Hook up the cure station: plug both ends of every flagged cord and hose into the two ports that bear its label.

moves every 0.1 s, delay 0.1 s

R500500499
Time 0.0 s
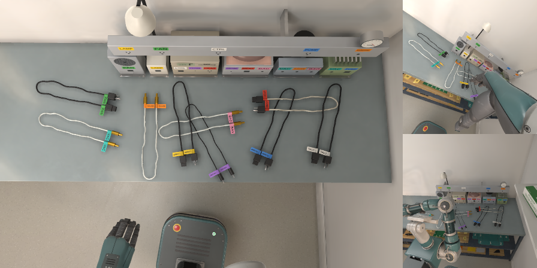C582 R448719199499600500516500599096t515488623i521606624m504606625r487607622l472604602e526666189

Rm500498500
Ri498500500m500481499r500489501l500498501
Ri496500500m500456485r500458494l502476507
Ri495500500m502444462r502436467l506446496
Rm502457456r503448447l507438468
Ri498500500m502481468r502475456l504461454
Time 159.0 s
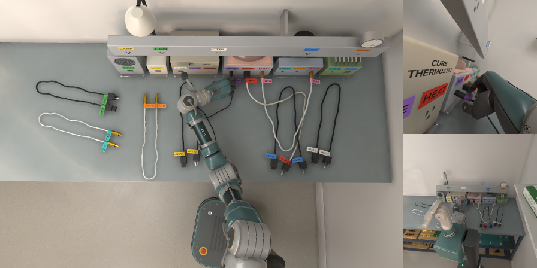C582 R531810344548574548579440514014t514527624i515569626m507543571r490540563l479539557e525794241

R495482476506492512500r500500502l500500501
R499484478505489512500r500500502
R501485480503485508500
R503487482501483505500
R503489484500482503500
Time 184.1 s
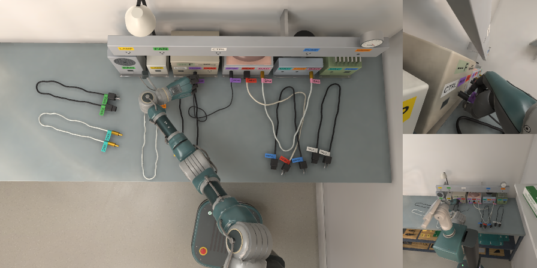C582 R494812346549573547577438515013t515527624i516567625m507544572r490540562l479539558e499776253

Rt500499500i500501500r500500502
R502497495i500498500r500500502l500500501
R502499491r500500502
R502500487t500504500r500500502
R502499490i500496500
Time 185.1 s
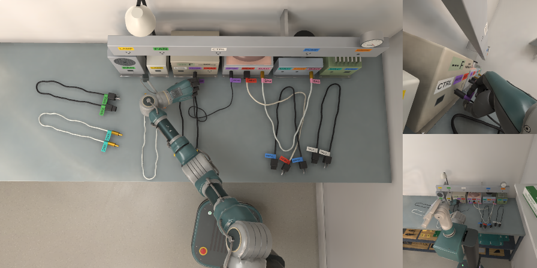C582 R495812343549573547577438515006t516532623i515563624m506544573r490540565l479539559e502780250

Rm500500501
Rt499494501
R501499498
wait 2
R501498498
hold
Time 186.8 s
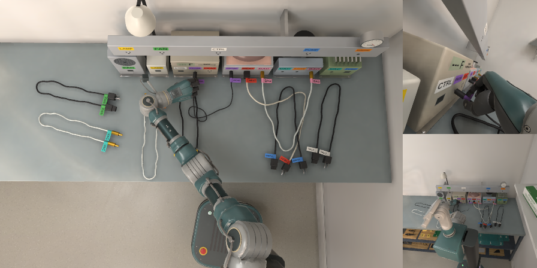C582 R494812343549573547577438515001t515535625i516558626m506544574r490540566l478539559e501780250

Rt501510496i502486495m500500499r500500499l501500499
Rt502521491i504475489m500500497r500500497l501500497
Rt504529486i507467483
R500499502m500500497r500500497
R499499507t502527487m500500497r500500497l500500498
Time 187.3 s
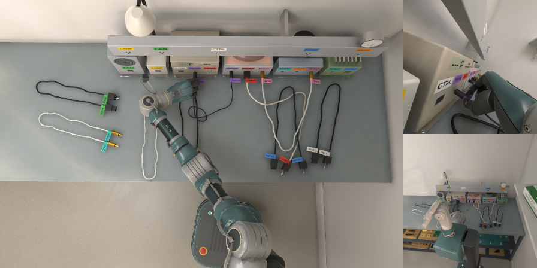C582 R494812343549573547577438515000t516538623i516555626m506544571r490540563l479539557e501780250

R498499509i506470484m500500497l500500498
R499502511500500501500t502519492i505474487m500500497r500500497l500501498
R498503513t502519491i505473486m500500497r500500497l500501498
R498504514t503520491m500500497l500501498
R498505516t503520490i506471485m500500497r500501498l500501498
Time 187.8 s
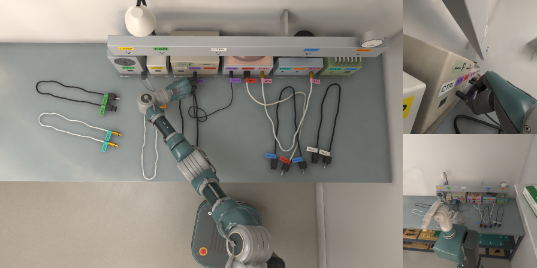C582 R493811344551573546577438513000t516543622i516555626m506544567r490540559l479540554e498774254

R498506516t503521490i506470484m500500497l500501498
R500510509t503514493i505474487m500501498
R500511503t502508496i504479490r499501499
R500512500t501502499i503484493m500500501r499502500l500500501
Rt501496502i502489496m500499502r500501501
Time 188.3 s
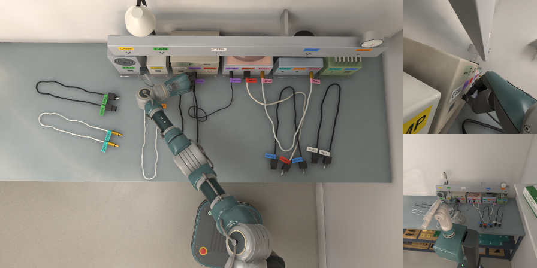C582 R492810349550572548577438513000t515547620i516556626m506545564r490541557l478541551e495768258

R500509500t500494502i501490497m500499504r500500503l501499503
R501507500t500495502m500499504r500499503l501499503
R503506500r500499503l501499503
R505506499m500500502
R506507499r500500501
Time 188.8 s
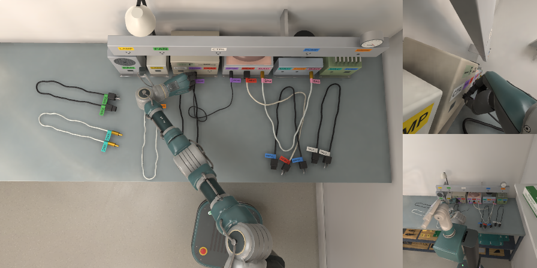C582 R492810349550572548577438513000t515542622i516558626m506543569r490541561l479540555e495768258

R505510499m500500501r500500501
R503512499
R500512498
R499511499
R499509498
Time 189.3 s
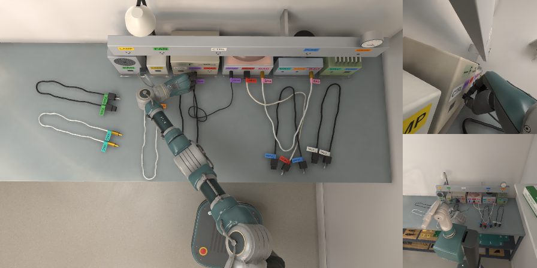C582 R492810349550572548577438513000t515541622i516559627m506543570r490541562l479540556e495768258

R505505493
R510502488
R510502488
hold
R503504494t498503499i501495498
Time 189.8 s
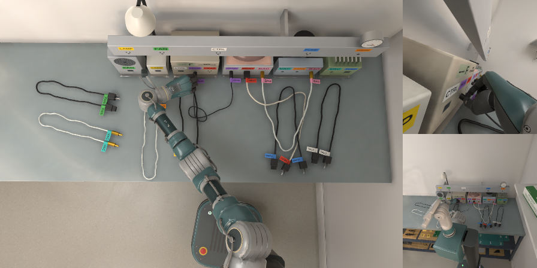C582 R494810347549573548578439514000t517540623i517553625m506543570r490541562l479540556e499776254

hold
Rt498502499i500496499
Rt499500500i500498500
Rt500499500i499500500
Rt500498500i500501499
Rt500497500i499502499
Rt500496501i500503500
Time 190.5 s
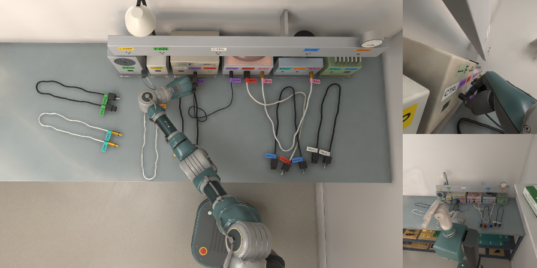C582 R494810346549573548578439514000t518539623i517554625m506543570r490541562l479540556e500776253

Rt499492501i499508500m500500501l500500501
Rt498485501i498516500m500500502r500500502l500500502
Rt498488501i498517500m500500502
Rt499493501i499513500m500500502r500500502l500500502
Ri500502500m500500502r500500502
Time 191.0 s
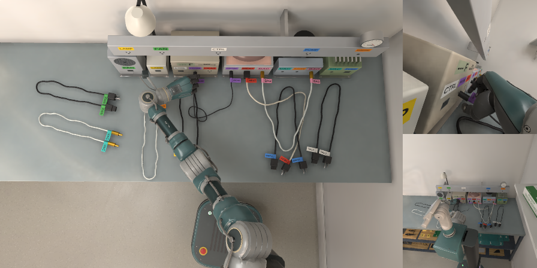C582 R494811346549573547578439514017t515525624i515571625m506543572r490541564l479540558e500777253

Ri500497500m500500502l500499501
R502499497r500499501
R503499491l500499501
R503500486t500503499
Ri500496500
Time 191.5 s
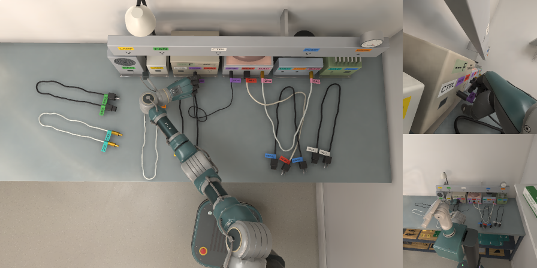C582 R495811344549573547578439515017t516524625i515570625m506543574r490540566l478539559e501778252

hold
Rt499502500i500499500
Rt500511498i501491498m500500499r500500499l501500499
Rt500501500i500498500m500500501r500500501l501500500
Rt501509498i502489498m500500499r500501499l500500498
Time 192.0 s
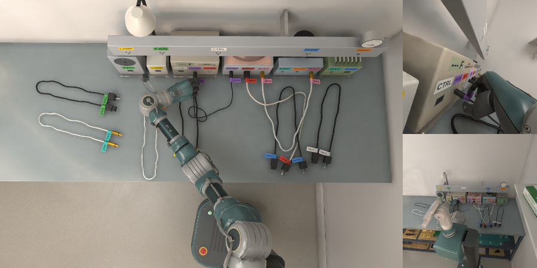C582 R495812343549573547578439515006t515532623i516564624m507543573r490540565l479539559e502780250

Rt499494501i499504501m500500501r500500501l500500501
R501500499
R500500499t500497501i499503501
R500500499t500503501i500497501
Ri500496500
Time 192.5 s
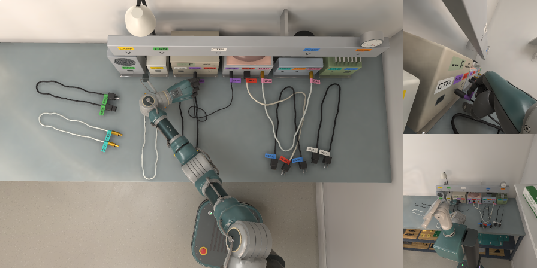C582 R494812343549573547578439514010t515529624i515565625m507543574r490540566l479539560e501780250

Rt500504500i500496500
Rt500505500i501494500
Rt500505500
Ri501494500
R501499499t500503500i500499500
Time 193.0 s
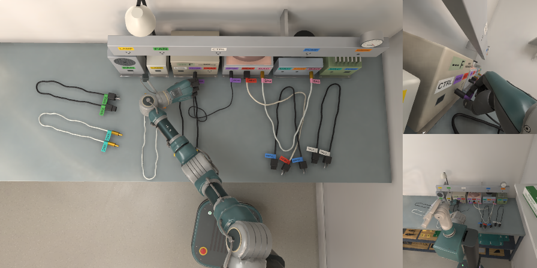C582 R494812343549573547578439514000t515536625i516559626m507543574r490540566l479539560e501780250

Rt501511496i502487495m500500499r500500499l500500499
Rt502522491i504476490m500500497r500500497l501500497
R501499500t503530485i506468483
R500499503t503528486i506470484m500500497r500500497
R499498507t503529486i506469484m500500497r500500497l501500497
R498499511m500500497r500500497
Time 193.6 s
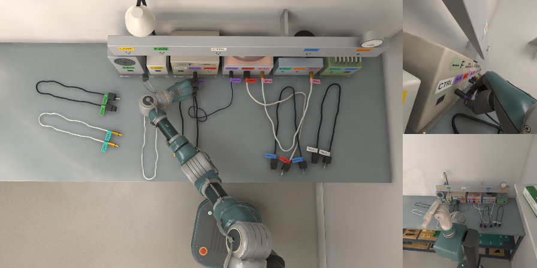C582 R494812343549573547578439514000t515539624i516557625m507543571r490540563l479539557e501779251

R498501513501499500500m500500497r500500497
R498502514t505527488i506472486m500500497r500500497l500500498
R498504517t502517492i505474488m500500497l500500498
R498505516t503518491i506473486m500500497r500501498l500501498
R498506517t503518491i506471486m500500497
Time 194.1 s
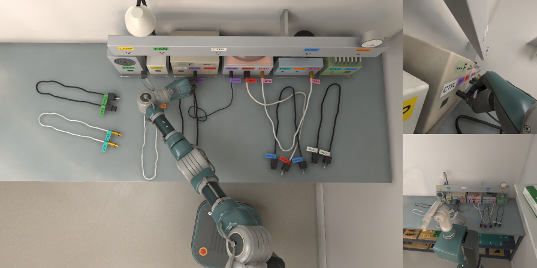C582 R493811345551572546577438512000t515546622i516558626m507544567r491540559l479539554e496772255

R497507517t503519490i506470485m500501498r499501499l500501499
R497507517t504519490i507468484m500501498r499501499l500501499
R497508517
R496508517t504519490i507467483r500501499l500501499
R496506517t503518490r500501499
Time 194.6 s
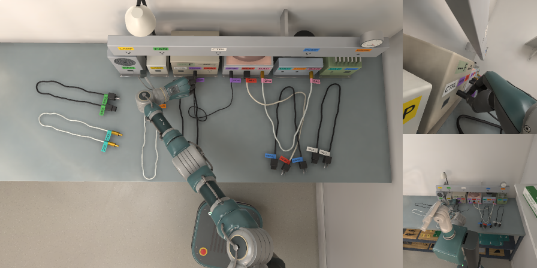C582 R493811345552572546577437511000t515548621i515559626m507545563r490541557l479541552e493765259

R497504517l500501499
R500504517r500501499
R502504517t502515492i507467484r500501499
R503508504t501509495i505472487
R503510498t498487506i500498500m499499511r500498510l501497509
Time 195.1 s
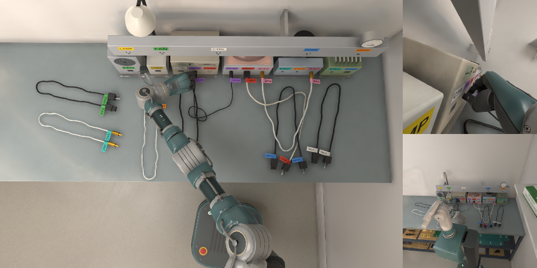C582 R492810350551572547577438512000t516552619i516559626m507545563r490542556l478542551e494766260

R502512499t498490506
R500513499t498490506
R500510499t499496501i501491497l500500502
R501508498t502511495i504477492m500500499r500500498l500501499
R504505495t503522488i506465485m500500497r500500497l500500497
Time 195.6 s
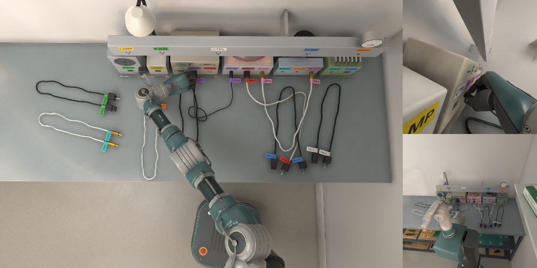C582 R491811350550572548577437513000t515542624i515564627m506544574r490540566l479539560e492763260

R505505493t504525487i507462482r500500497l501500497
Rt502519490m500500497r500500497l501500497
Rt500514493i504470487m500500497r500500497
R501498498500500500500t499508496i503476490m500500497l500500498
Rt498502499i502481493m500500497r500501497l500501498
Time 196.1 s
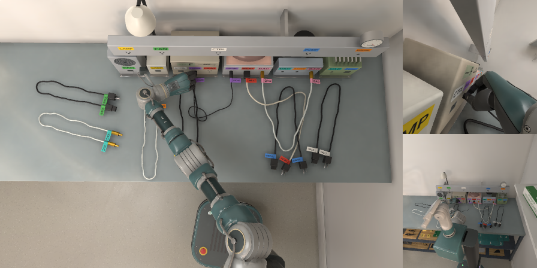C582 R492810350550572549577438513000t518551620i516559626m506544570r490540562l479539556e496769257

Rt498497501i500488496r500501499
Rt498497501i498491497m501500500l500501500
Rm500500501r500500502l500500502
Rt499500500m500500502
R502500496501501504500t499498501i501494498m500500502
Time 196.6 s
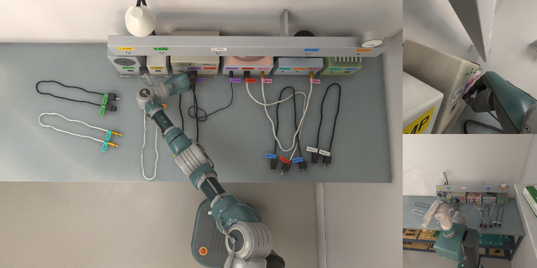C582 R492810350550572549577437513000t516546622i516557626m506544568r490541561l479540555e496769257

R502498494502501508500t499490502i500501499m500499503r500500502l500500502
R502497493503501510500t499482502i499509499m500499504r500500504
R503498494503501509500t499482502i499512500r500500504
R504498496503500508500i499511500m500500502r500500502l500500502
R504499497503500508500t500494500m500501502r500500501
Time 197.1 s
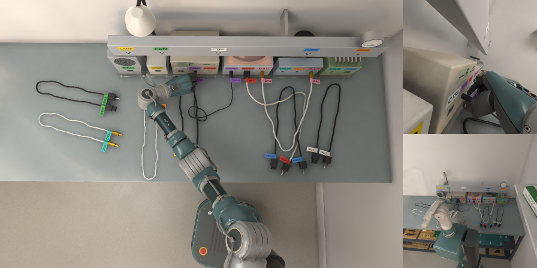C582 R492809348541576551585448510010t515529625i515565625m506543573r490541565l479540557e499775254

R505500498504501507500
R507502498504502507500l500499501
R508504498503502506500
R508504498501501504500
R506503497500500502500i500499500
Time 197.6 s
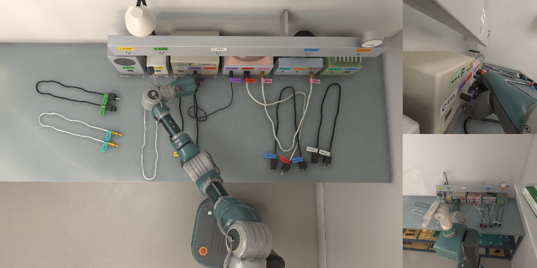C582 R494811348532577555591459505016t515525624i515569625m506544574r490541566l478539559e503780251

hold
hold
hold
R501498500
R500498500t500503500i500498500
Rt500505500i500496500
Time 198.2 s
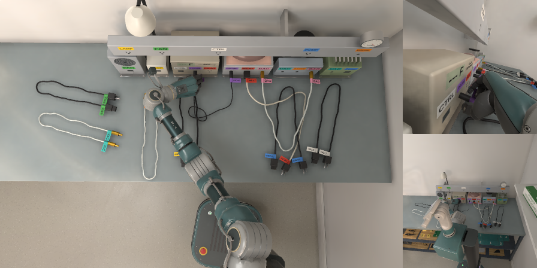C582 R495811348531578555591460505016t515525624i515568625m506544574r490541566l478539559e504781251

hold
Rt500504500i500496500
Rt500504500i500496500
Rt500504500i500496500
Rt500504500i501496500
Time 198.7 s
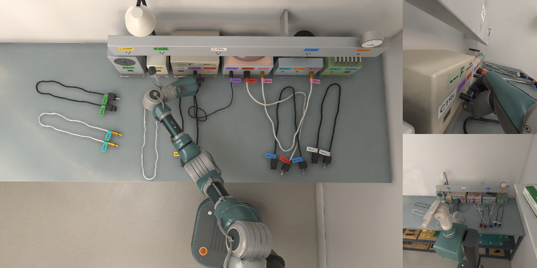C582 R495811348531578555591460505007t515531624i515563625m506544574r490541566l478539559e503781251

Rt500504500i501496500
Rt500503499i500496499
Rt501511496i502489496m500500497r500500498l501500498
Rt502519493i503482493r500500497
Rt502520492i504481492m500500497l501501497
Rt502520492i503480492m500500497r500500497
R500499501m500500497r500500497l501500498
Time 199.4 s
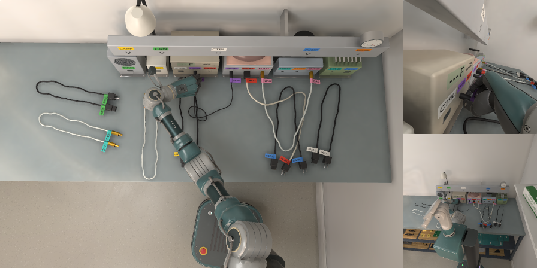C582 R495811348531578555591460505002t516535624i518560625m506544571r491540563l479540557e503781251

R500499503t501519493m500500497l500500498
R501499499t502519493m500500497r499500497l500500498
R502499495
Rm500500497r500501497l500501498
R501499497
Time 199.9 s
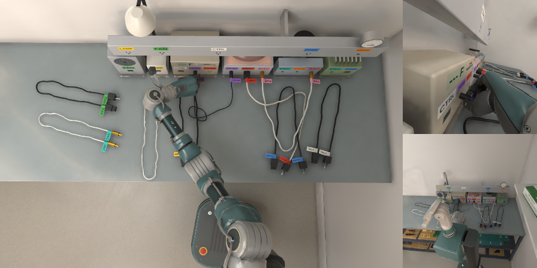C582 R495811348531578555591460505002t516535624i516560625m507544567r490540559l479540554e504781250

Rm500500497r500501498l500501498
hold
R501499498
Rm500501498r500501499l500501499
Rt501515495i502485495m500501499
Rt500505499i500495499m500500501l501500500
Rt500499500i500501500m500499501r500499501l500499501
Rt500499500i500501500
Rt500498500i500502500
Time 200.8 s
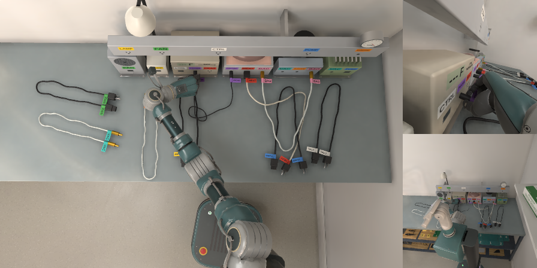C582 R495811348531578555591460505004t516534624i516561626m507544564r490541557l478541552e504781250

Rt500498500i500502500
Rt500496500i500504500
hold
Rt500497500i500502500m500498503r500500502l501499502
Rt499498500m500499507r500499506l501499504
R500497498t499497500i499502500m500499507l500499503
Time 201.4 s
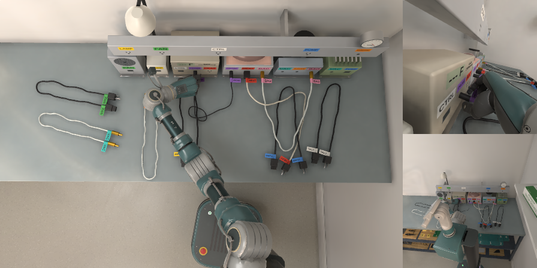C582 R495811348531578555591460505010t516529624i516566626m507543565r490541558l478540553e504781250

R498489493501500502500t499492500i499507500m500500504r500500503
R495481486502499504500t500492500i500508500m500500502r500500502l500500502
R494476478504498508500i500506500m500500502r500500502
R495475472505498511500t500497500
R498479473505499514500m499501503r500500502l500500502
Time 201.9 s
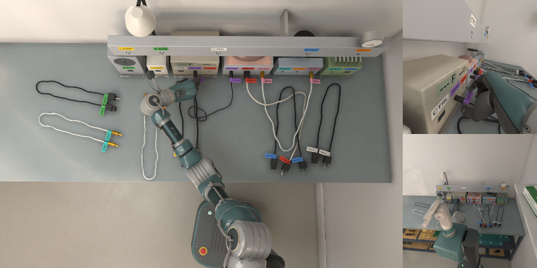C582 R492803341523578558594468506022t515521624i515574626m507542572r490540564l478540557e505785245

R501484477504499515500
R503488480503499516500
R503489482502500515500l501499501
R503491485502500512500
R503494488502500509500
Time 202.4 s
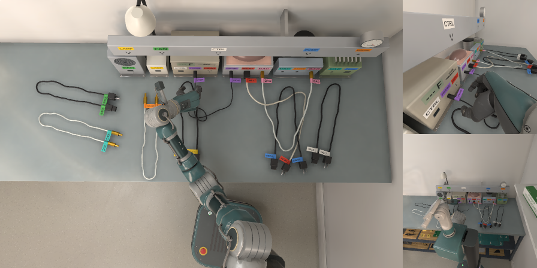C582 R492796331500578563600494506024t515520624i515574626m506543574r490540566l479539559e507792234

R502496493
hold
hold
hold
B500501498
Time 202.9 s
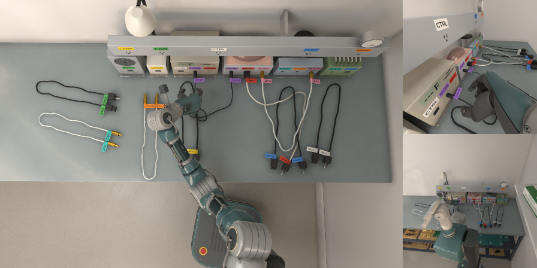C582 R492795329496577564600500506024t515520624i515574626m506543574r490540566l479539559e507794231

B505506489
R501499499500500501500 B513517472
B521527455
B525533445
R499499497 B525532446
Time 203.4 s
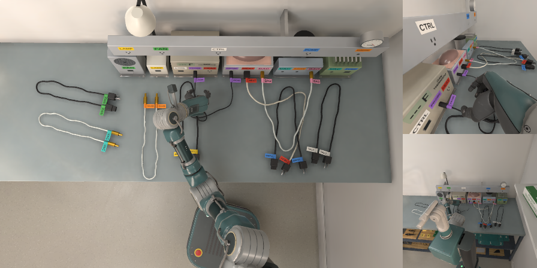C582 R501795326502577564600501497024t515520624i515574626m506543574r490540566l479539559e507794228

B521526456
B512515474
hold
hold
hold
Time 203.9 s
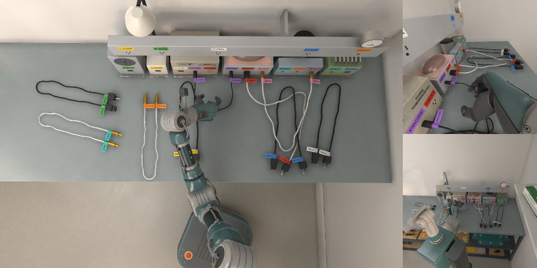C582 R510795322509577564599501486024t515520624i515574626m506543574r490540566l479539559e506794223

hold
hold
hold
hold
hold
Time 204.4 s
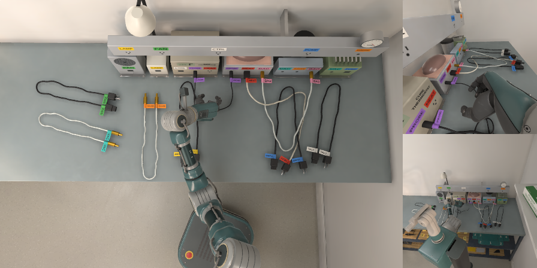C582 R510795322509577564599501486024t515520624i515574626m506543574r490540566l479539559e506794223

R507500495500495500500
R513500491500490500500
R519500488500486500500
R523500486500483500500
R524501485500481500500
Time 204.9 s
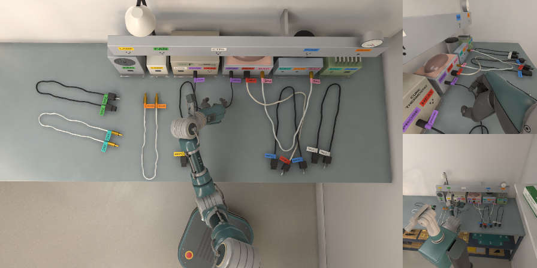C582 R516795319498577564600501502024t515520624i515574626m506543574r490540566l479539559e512797218

R524500486501481500500e539510477
R524500486500481500500e541507479
R524499486500482500500e540504479
R524499486500482500500
R524499486500481500500
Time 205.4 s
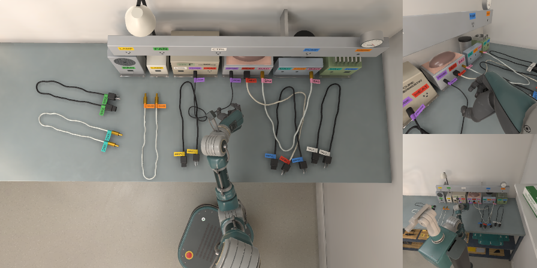C582 R528796311476577559593501536024t515520624i515574626m506543574r490540566l479539559e533802205

R523499487500481500500
R523498487501481500500
R523499487500481500500
R523499487500482500500e547485481
R522499487500482500500
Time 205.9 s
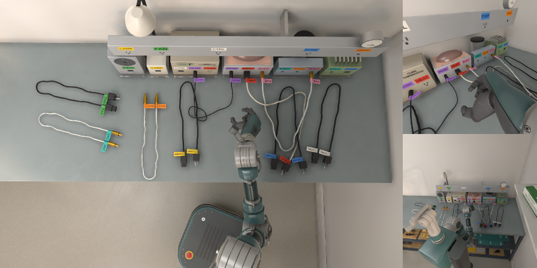C582 R540795304457577547575501566024t515520624i515574626m506543574r490540566l479539559e555800193

R521499487500481500500
R521499488500481500500
R521499488500481500500
R521499488500481500500
R521499488500481500500
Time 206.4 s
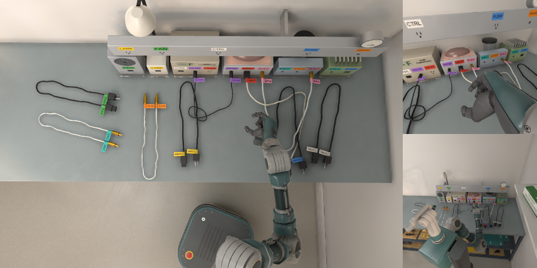C582 R552795297444577530548500588024t515520624i515574626m506543574r490540566l479539559e578788184

R520499488500481501500
R520500488500481501500
R520500488500482500500
R520500488500482500500
R519501488500481500500
